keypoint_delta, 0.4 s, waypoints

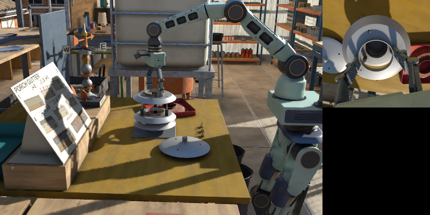R -26 468 1680, 0 100 1, -47 0 88, 92. Base. Camera 1548, 0 31 95, 100 -1 0

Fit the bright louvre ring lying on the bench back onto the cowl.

R501505501493500509507502486
